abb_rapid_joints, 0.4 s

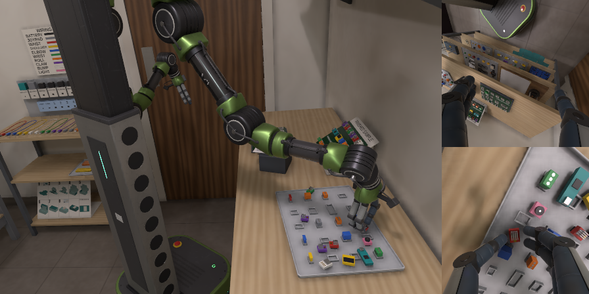R joints 87 30 59 36 -78 104, 165 -796 32, -5 1 -100, -96 26 5, 25, tips 0 -22 146, 12 21 146, -12 20 146. L joints 6 -3 130 0 -100 -132, 441 189 187, 0 -48 -88, 68 64 -35, 126, tips 0 75 145, 12 -74 147, -12 -74 147. Torso joints 671. Base. Camera -617 -991 679, 66 61 -44, 64 -76 -10
T_ROB_R: MoveAbsJ [87.2,29.5,59.2,35.8,-78.3,103.7], vmax, fine, tool0;
T_ROB_R: g_MoveTo 25.4;
T_ROB_R: Set_thumb [0.0,-21.9,145.5];
T_ROB_R: Set_index [11.5,20.6,146.5];
T_ROB_R: Set_middle [-11.5,20.5,146.4];
T_ROB_L: MoveAbsJ [5.7,-3.3,129.6,-0.2,-100.5,-131.7], vmax, fine, tool0;
T_ROB_L: g_MoveTo 126.1;
T_ROB_L: Set_thumb [0.0,75.2,145.4];
T_ROB_L: Set_index [11.5,-74.1,146.5];
T_ROB_L: Set_middle [-11.5,-74.1,146.5];
Set_torso [670.9];
Set_base [0.0,0.0,0.0];

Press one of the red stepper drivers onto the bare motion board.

T_ROB_R: MoveAbsJ [87.2,29.7,57.8,36.0,-77.3,102.9], vmax, fine, tool0;
T_ROB_R: g_MoveTo 25.0;
T_ROB_R: Set_thumb [0.0,-20.0,145.5];
T_ROB_R: Set_index [11.5,18.7,146.4];
T_ROB_R: Set_middle [-11.5,18.5,146.4];
Set_base [0.1,0.0,0.0];
